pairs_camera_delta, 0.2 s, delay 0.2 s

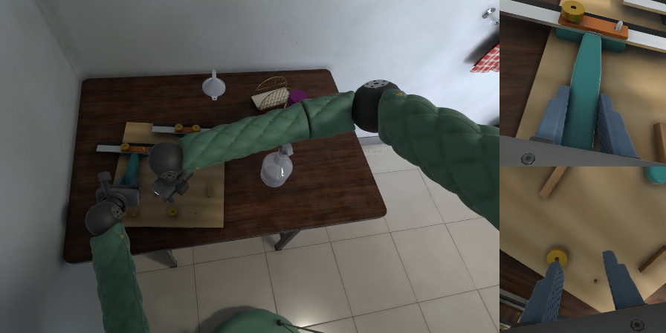R -221 80 863, -12 46 88, 59 -68 43, 41. L -389 41 925, -7 -45 89, 99 5 11, 28. Base. Camera 906, 12 -47 -88

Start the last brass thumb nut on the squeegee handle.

R: position x=-14 y=+38 z=-8 rotation rx=+1.1 ry=-5.4 rz=-10.5 | L: position x=-1 y=+0 z=+0 rotation rx=+0.3 ry=+0.1 rz=+0.0 grip=-28 | base forward=+0 left=+0 turn_left=+0.0
